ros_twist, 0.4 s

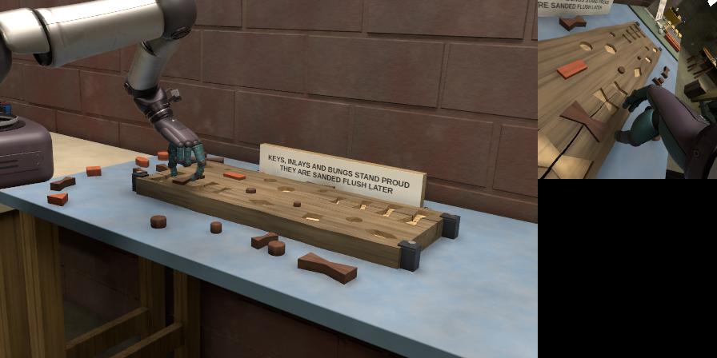R 572 166 81, 1 1 -100, 34 -94 0, 46, tips 16 14 125, 24 74 126, 6 75 125, -10 40 66, -22 40 59. Base. Camera -226 -942 444, 67 69 -27, 72 -69 3

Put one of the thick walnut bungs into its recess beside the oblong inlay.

twist: {linear: {x: -0.200, y: -0.124, z: -0.001}, angular: {x: 0.00, y: 0.00, z: 0.52}}
gripper: {position: 0.042}
thumb: {thumb_x: 0.000, thumb_y: 0.003, thumb_z: -0.001}
index: {index_x: 0.000, index_y: 0.000, index_z: 0.000}
middle: {middle_x: 0.000, middle_y: 0.000, middle_z: 0.000}
ring: {ring_x: 0.000, ring_y: 0.000, ring_z: 0.000}
little: {little_x: 0.000, little_y: 0.000, little_z: 0.000}
cmd_vel: {linear: {x: 0.000, y: 0.000}, angular: {z: 0.002}}
